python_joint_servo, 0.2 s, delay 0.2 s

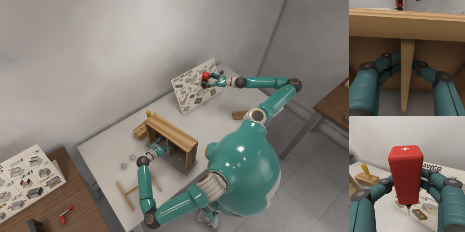R joints 117 132 -110 138 -156 12 -18, 470 -375 336, 93 26 -24, 27 -96 1, 35, tips 0 -26 144, 12 26 146, -12 26 146. L joints 42 60 -28 109 133 -52 20, 426 78 203, -2 -98 -20, -100 2 0, 13, tips 0 14 146, 12 -16 147, -12 -16 146. Torso joints 450. Base. Camera -53 614 1403, 38 -46 -80, -79 -61 -2
right.servo_j([2.050, 2.304, -1.924, 2.404, -2.722, 0.210, -0.314])
right.gripper.move(0.035)
right.move_thumb(0.000, -0.026, 0.144)
right.move_index(0.012, 0.026, 0.146)
right.move_middle(-0.012, 0.026, 0.146)
left.servo_j([0.736, 1.051, -0.487, 1.909, 2.328, -0.902, 0.343])
left.gripper.move(0.013)
left.move_thumb(0.000, 0.014, 0.146)
left.move_index(0.012, -0.016, 0.147)
left.move_middle(-0.012, -0.016, 0.146)
torso.move(0.450)
base.move(0.000, 0.000, 0.000)

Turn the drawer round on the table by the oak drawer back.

right.servo_j([2.048, 2.304, -1.922, 2.405, -2.721, 0.210, -0.315])
right.gripper.move(0.020)
right.move_thumb(0.000, 0.017, 0.120)
right.move_index(0.012, -0.010, 0.130)
right.move_middle(-0.012, -0.011, 0.128)
left.servo_j([0.736, 1.052, -0.488, 1.909, 2.328, -0.903, 0.344])
left.gripper.move(0.037)
left.move_thumb(0.000, 0.026, 0.145)
left.move_index(0.012, -0.028, 0.147)
left.move_middle(-0.012, -0.028, 0.146)
